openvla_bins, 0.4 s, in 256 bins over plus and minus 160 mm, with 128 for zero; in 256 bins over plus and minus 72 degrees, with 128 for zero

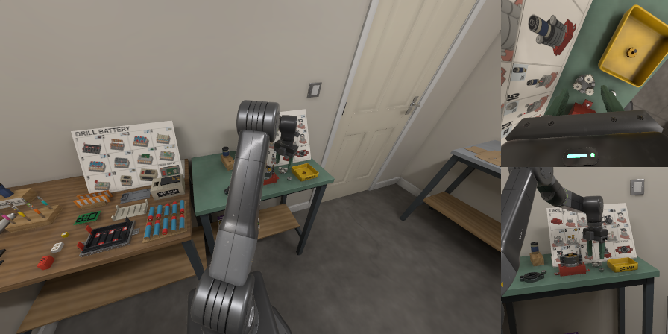R 177 -17 897, 0 80 60, 77 38 -51, 62. Base. Camera 1427, 0 -80 -59

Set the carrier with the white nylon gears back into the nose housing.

129 138 135 128 129 129 143 128 128 128
